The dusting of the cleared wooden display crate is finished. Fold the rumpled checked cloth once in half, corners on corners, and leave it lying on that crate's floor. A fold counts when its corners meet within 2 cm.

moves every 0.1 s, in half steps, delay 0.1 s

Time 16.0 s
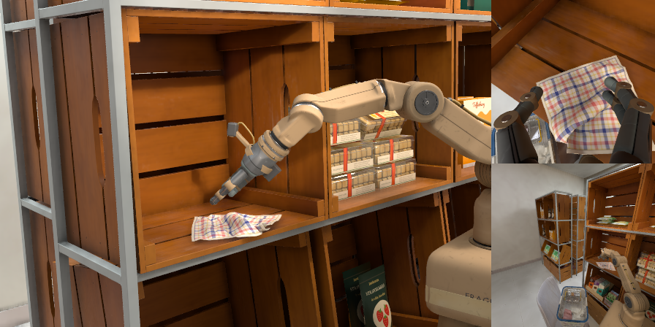C510 R483565533430569520527499596075t500454622i510545623m490544623e576523528

R492528524500482482500
R489532526500480480500
R492534522500480482500
R494536518500482486500
R496534512500488490500
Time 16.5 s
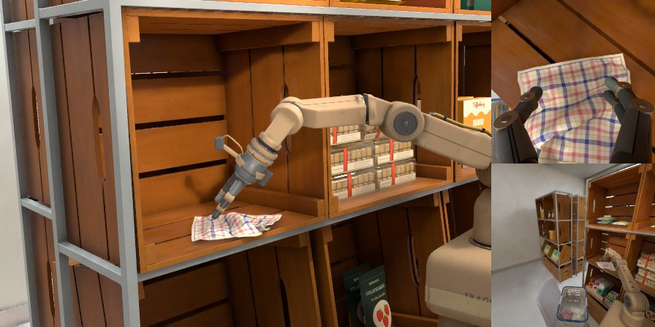C510 R481573539440579509510496599076t500454622i510545623m490545623e569532534

R498532506502494494500
R500528502
R502522500500498500500
R500514500
R500508498t500499500i500501500m500501500
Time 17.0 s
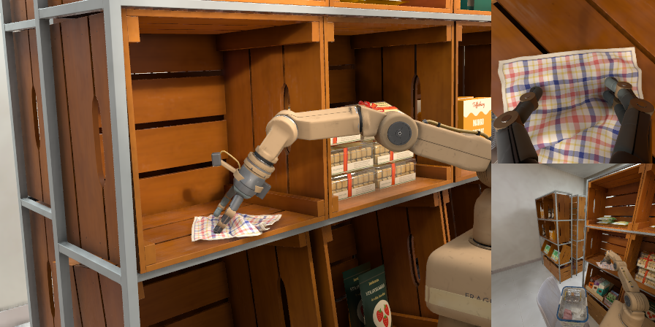C510 R481581541442581507505495600076t500454622i510545623m490545623e567537535

R500506486
R503506472502500496500
R503506464502500496500t500496500i500501500
R503506462500500496500t500495500m500501500
R503506464t500494500i500501500
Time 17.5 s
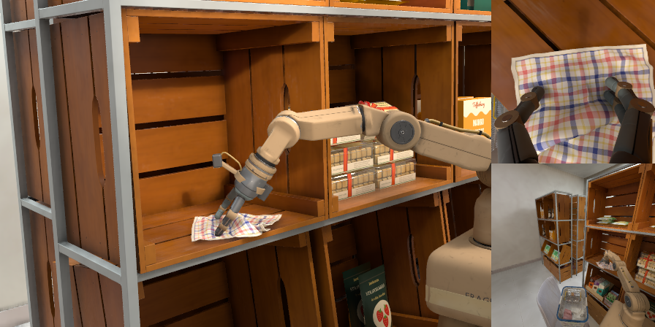C510 R482581535443582506505496600074t500457622i510546623m490545623e567537533

R503506466t500493500
R502506476t500493500
R500506488502498498500t500493500
R498506496
R498506498502500498500t500495499
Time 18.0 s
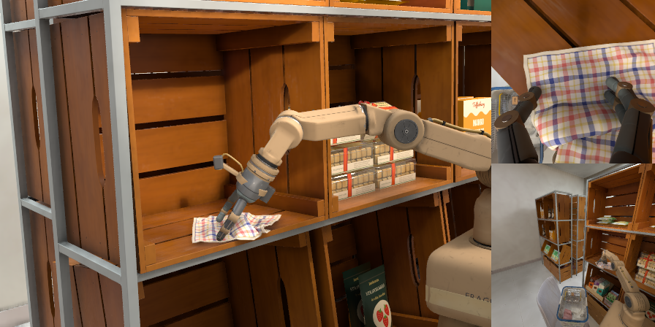C510 R483580530444582505505497600079t500452623i510546623m490546623e568536530

hold
hold
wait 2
R498508498t500499500
R500510496502502500500
R506508494502512498500
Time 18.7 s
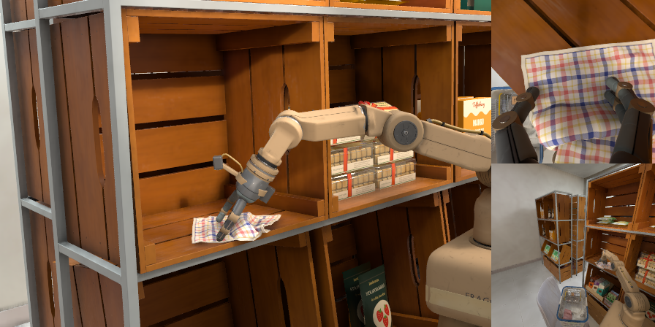C510 R483580530443582506505496600081t500450622i510546623m490547623e568536530

R512508492502524496500t500499500
R514508490504530496500t500500499
R516508490504532496500t500501500
R518508490502532496500
R516508492502528498500
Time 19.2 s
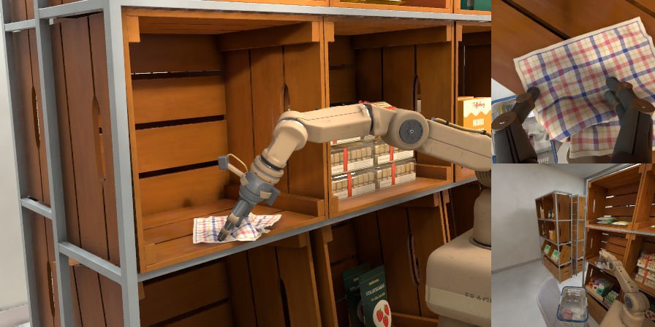C510 R487580529448583521531496595081t500451622i510546623m490547623e569536526

R510508494502518498500
Rm500499500
Rt500502501
hold
R500508500
R494508502504498502500t500503501
R488506504506498504500t500502501i500501500
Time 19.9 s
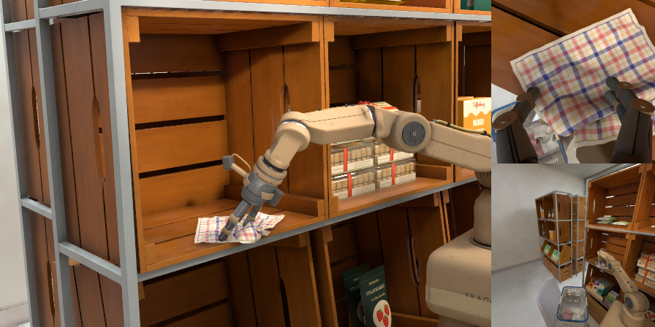C510 R488580528450583524539496592081t500451622i510546623m490547623e569536524

R484506506506498506500
R482508506506500506500
R482508506508500506500t500502500m500501500
R484508506508500506500t500501500i500501500
R482508506506500508500
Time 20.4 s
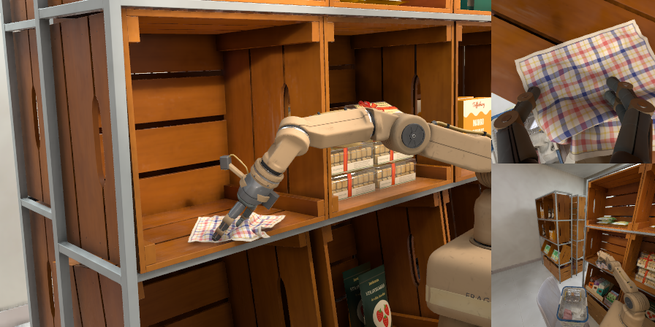C510 R484580529444578527537495593080t500452622i510547623m490547623e568538524

R482508506506498508500
R484508506506498508500
R484508506506500506500
hold
hold
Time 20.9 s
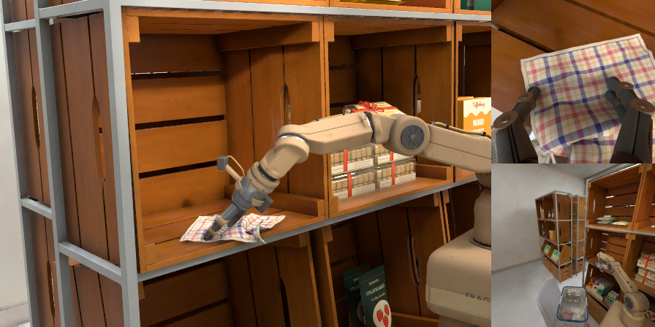C510 R481581531438573528537495593081t500452622i510547623m490547623e568538524

R498506502
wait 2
R498506500t500500501
Rt500500501
Rt500500501
R494508502504500502500t500499500i500501500m500501500
R488508506506500504500t500499499
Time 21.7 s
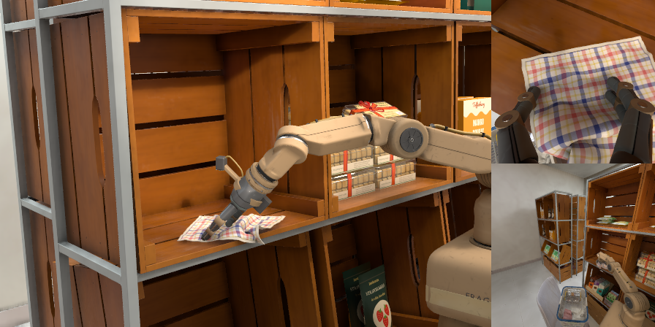C510 R480580531437572529537495593081t500451623i510547623m490547623e567539524

R486508510506498506500
R484508510506498506500
R484508510506498506500i500501500m500501500
R482506512506500508500
R482506512506500508500
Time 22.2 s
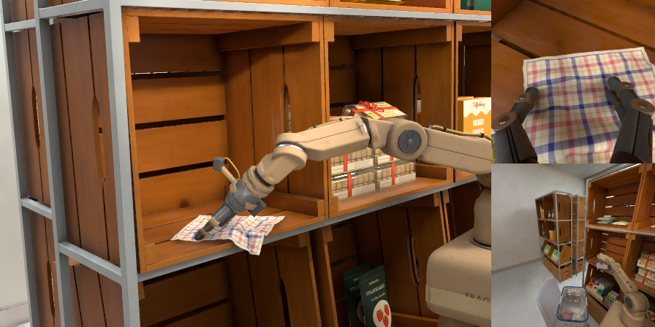C510 R476581533432567530535494593085t500449622i510548624m490548623e567540525

R482506510506498508500
R484506510506498508500t500501501i500501500m500501500
R484506510506498508500
R484506512506498508500
R484506512506500508500
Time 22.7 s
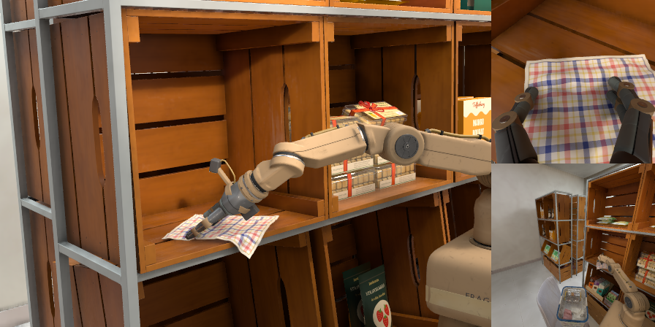C510 R471581536425559531534494594086t500449622i510549624m490549623e566542526

R486506508506500506500
R492506504
hold
hold
Rt500502501
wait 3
Rt500502500
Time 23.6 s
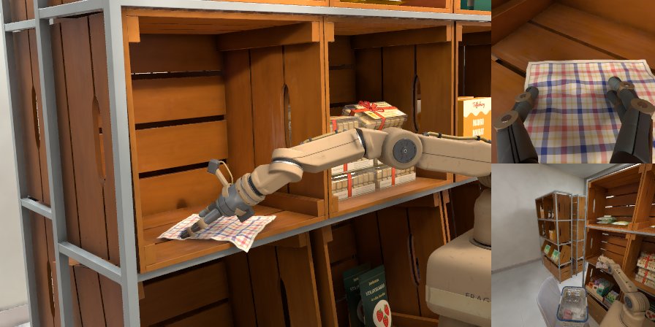C510 R470581537423556531534494594085t500449622i510549624m490549623e566544526

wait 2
R500502502
R500496502
R500484500
R500474498t500502500m500499500
R506468492498500498500t500507500i500494500m500493500
R512466486496498498500t500511500i500489500m500488500
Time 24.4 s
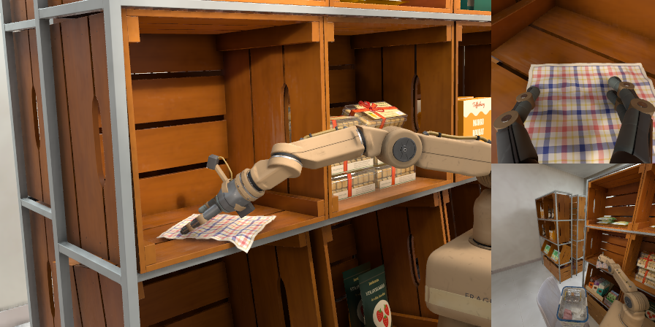C510 R470578537424556532534493594084t500451622i510549624m490549623e566543526

R518470478494498496500m500488500
R523474470494498492500t500507500i500489500m500488500
R527476467492498492500t500504500i500489500m500488500
R529478467492498492500t500504500i500489500m500494500
R525482470492498492500t500505500i500495500m500495500
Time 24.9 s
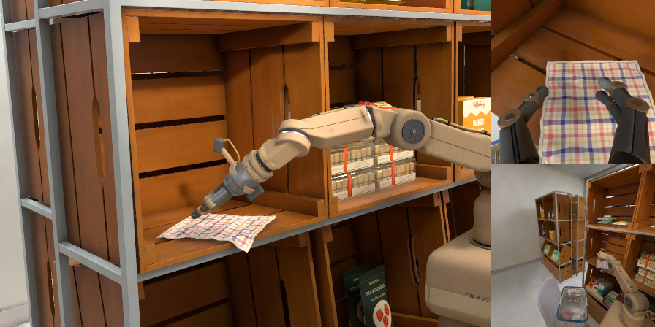C510 R475570530426561527532496595057t500462623i510535624m490533623e570534525

R521486474492498494500t500507500i500495500m500496500
R514490482494498496500t500504500
R510494488t500505500
R504498494498500498500t500501499i500498499
Rt500501500
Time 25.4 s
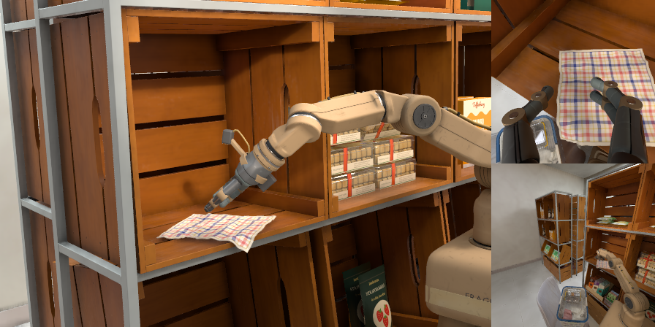C510 R481567524429566523530500595044t500469623i510528624m490527623e573528523

R500500500t500502500
R500500500i500501500
hold
R500502498502498498500
R500504498506496498500
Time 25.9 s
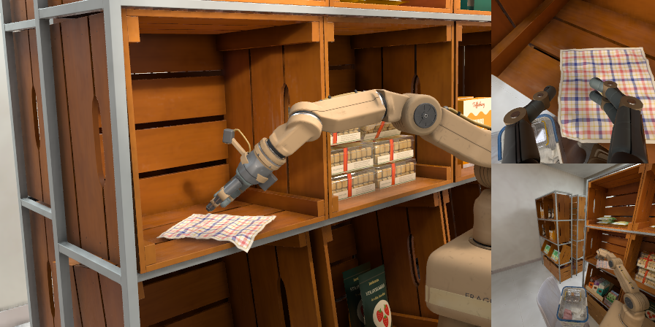C510 R481567524429567522530500595041t500472622i510527623m490527623e573528523

R502506496510492498500
R504508492514486496500
R504510488518482494500
R506512488522480494500
R506514486524478494500
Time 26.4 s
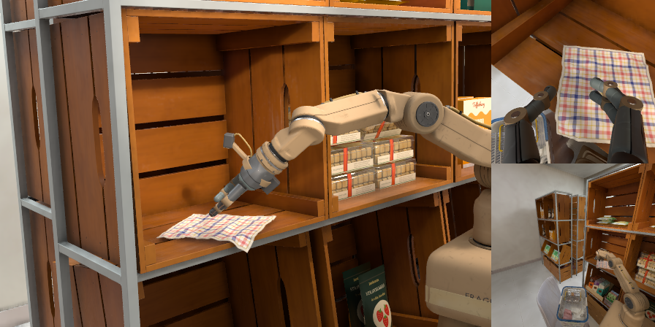C510 R482568522429566523521489597040t500472622i510527623m490527623e574527522

R506514486526478493500
R506514488526478493500
R506516488524478492500
R506516486522480494500
R506518488520482494500
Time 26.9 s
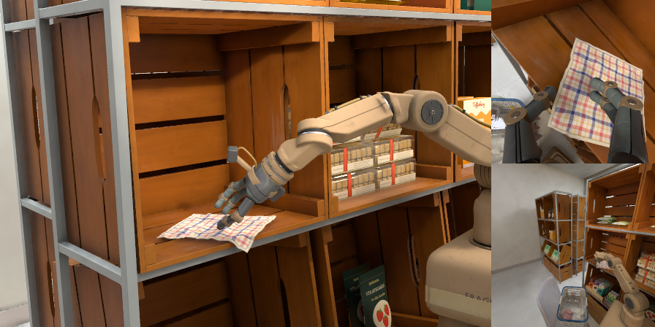C510 R484572519428565524499465594040t500472622i510527623m490527623e575526520

R504524492514486496500
R502528494510490498500
R502528496
R502526498502498498500
R500520500
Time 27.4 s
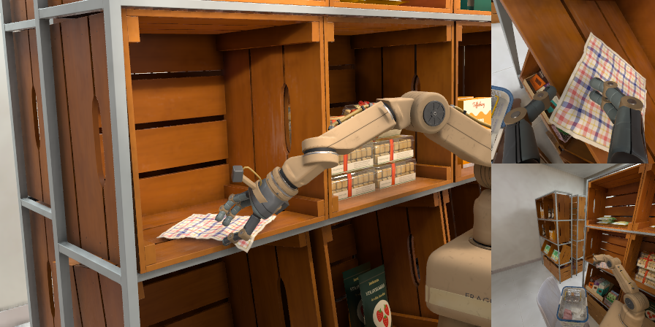C510 R485578516427564524488454588040t500472622i510527623m490527623e575527519

R500514500
hold
hold
hold
R504502510
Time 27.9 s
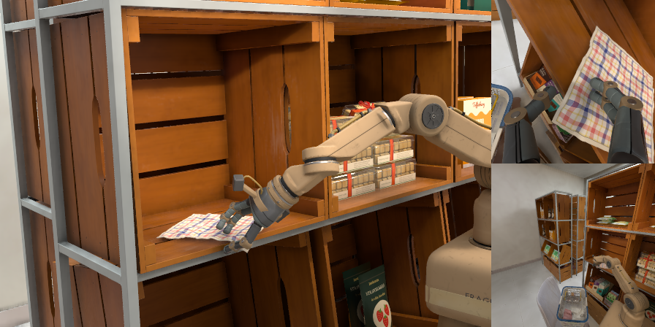C510 R485582516427564523487454588040t500472622i510527623m490527623e574528519

R508504520
R512500520
R512494514
R510488510
R506484510i500497500m500497500
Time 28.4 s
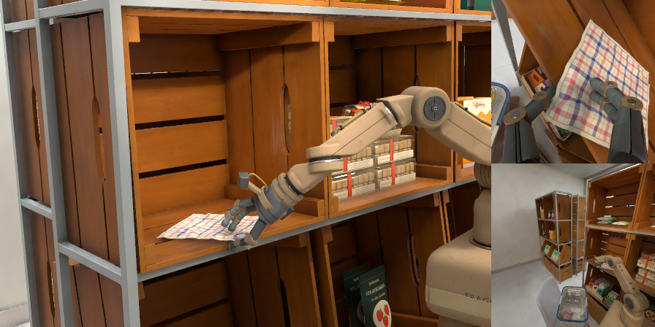C510 R488581520427564523487454588041t500471623i510527623m490527623e576524521

R500484508t500503499i500498500m500498499
R496486506t500508498i500496499m500495499
R490492508i500496499
R486498508t500507499m500496500
Rt500507499
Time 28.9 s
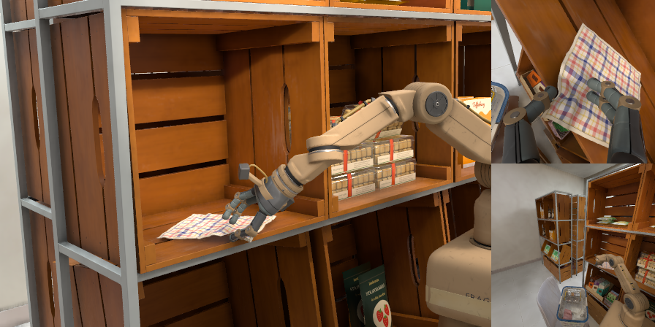C510 R488578522427564523487454588036t500472622i510523622m490523622e577523522

Rt500506499i500498500m500497500
Rt500505499i500496500m500496499
R498500500t500498501i500501501m500501500
Rt500502500i500498500m500498500
Rt500498502i500501501m500502501
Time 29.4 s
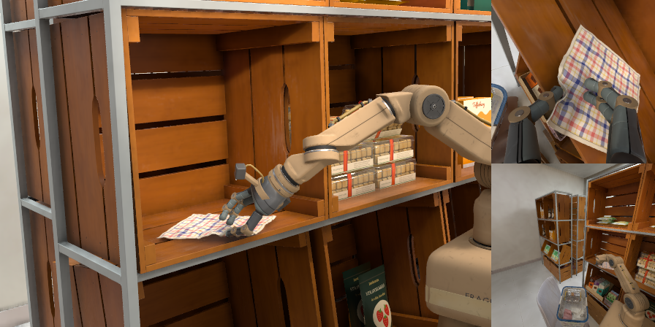C510 R486578523427564523487454588026t500479621i510521623m490520622e576524522

R500500500t500499501
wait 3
R494504502t500501500i500499500m500499500
R490508502t500505499i500496499m500496499
R490508502496504502500t500505500i500495500m500495500
R490508500494506502500i500495500
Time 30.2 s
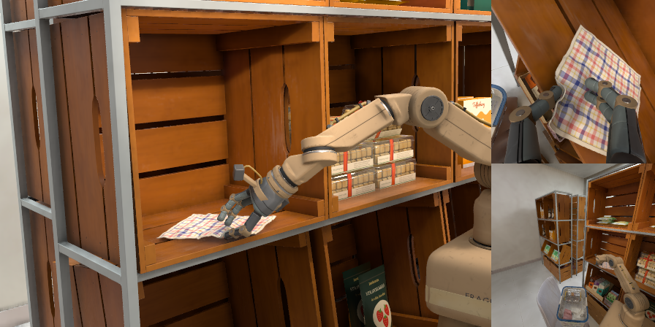C510 R485579523427564524487454588026t500480622i510520623m490520623e575525522

R494506498t500504500i500496500m500496500
R498506496t500504500i500495500m500496500
R498506496t500504500i500495500m500496500
R498506494t500503501i500495500m500496500
Rt500503501i500495500m500496500
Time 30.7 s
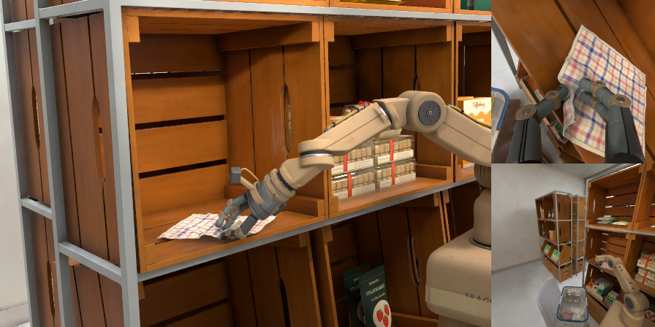C510 R484580522427564524490456589011t500488621i510513623m490514623e574527522

R500502498t500503501i500495500m500496500
Rt500503501i500495500m500496500
R498502500t500504500i500495500m500496500
Rt500504500i500495500m500495500
Rt500505500i500495500m500495500
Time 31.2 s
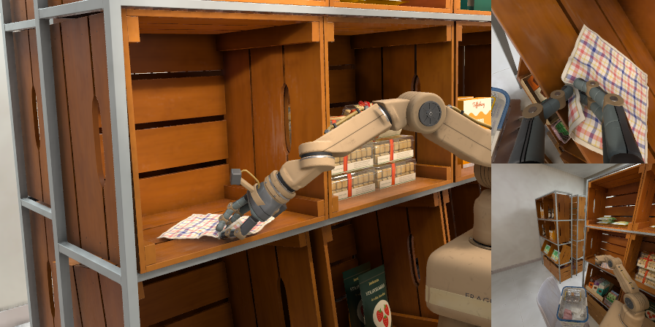C510 R484580521427564524490456589000t500494622i510506623m490508623e574527521

Ri500495500m500495500
Rt500505500i500494500m500494500
Rm500493499
Rt500503499i500497499m500496499
Rt500508496i500493497m500492497
R498500502498502500500t500512494i500490495m500489495
